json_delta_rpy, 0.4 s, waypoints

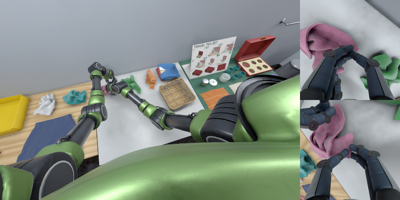R 610 178 828, 29 21 -93, -44 -84 -32, 0, tips 0 -11 145, 12 6 147, -12 4 147. L 717 174 825, 2 11 -99, 45 -89 -9, 0, tips 0 1 142, 12 1 146, -12 3 145. Base. Camera 94 -16 1602, 42 -12 -90, -27 -96 0

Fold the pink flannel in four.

{"right": {"position": {"x": -4.9, "y": -6.2, "z": 11.5}, "thumb": {"thumb_x": 0.0, "thumb_y": 28.2, "thumb_z": -16.5}, "index": {"index_x": 0.0, "index_y": -23.4, "index_z": -13.3}, "middle": {"middle_x": 0.0, "middle_y": -23.5, "middle_z": -13.5}}, "left": {"position": {"x": -0.6, "y": 5.7, "z": 12.1}, "rotation": {"roll": 0.0, "pitch": 0.1, "yaw": 0.0}, "thumb": {"thumb_x": 0.0, "thumb_y": -1.0, "thumb_z": 1.0}, "index": {"index_x": 0.0, "index_y": 0.0, "index_z": -1.0}, "middle": {"middle_x": 0.0, "middle_y": -2.0, "middle_z": 0.0}}, "base": {"forward": -0.1, "left": 0.1, "turn_left": 0.0}}
